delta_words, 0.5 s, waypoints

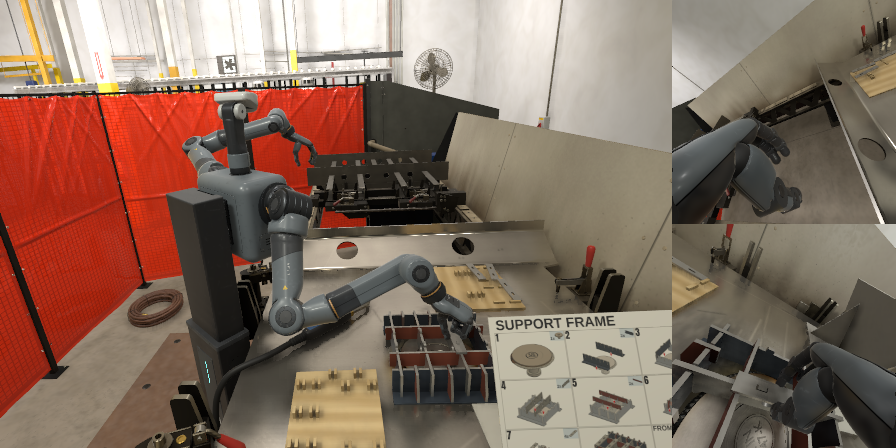R 282 623 826, 0 100 5, 96 1 -29, 10, tips 17 28 123, 25 63 124, 6 45 63, -14 43 56. L -150 289 1639, 1 100 -1, -92 0 -38, 45, tips 17 -16 123, 26 -78 125, 6 -77 125, -15 -78 121. Base. Camera 714, -2 34 94, 100 5 0

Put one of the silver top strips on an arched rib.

R down 2 tipaway 0 open 8t500494500i501507500m500500502r500499502 L right 1t500500500i500499500m500500500r500500500 B500500500
